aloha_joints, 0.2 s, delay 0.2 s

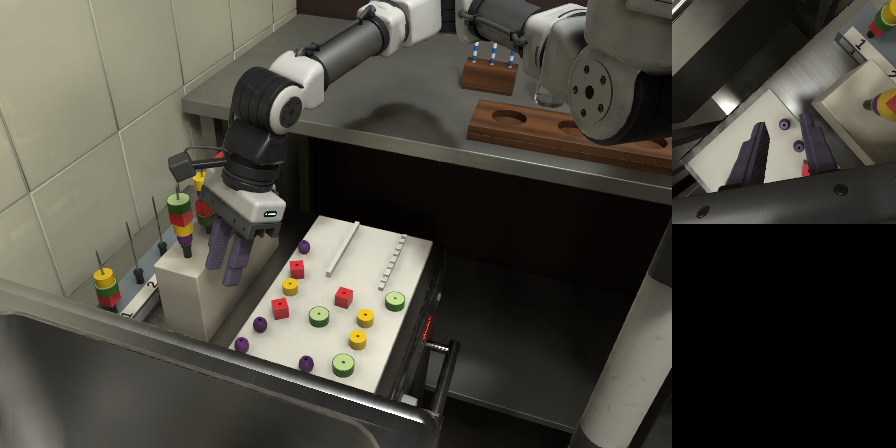R joints 29 89 -99 126 79 -62 13, 566 297 163, 3 37 -93, 100 -7 0, 31. Torso joints 667. Base. Camera 54 607 664, 57 -57 -59, -70 -71 1
[0.506, 1.557, -1.729, 2.202, 1.376, -1.080, 0.233, 0.28, 0.667, 0.000, 0.000, 0.000]

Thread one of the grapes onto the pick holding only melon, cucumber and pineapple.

[0.498, 1.438, -1.933, 2.185, 1.095, -1.004, 0.404, 0.28, 0.664, 0.000, 0.000, 0.000]
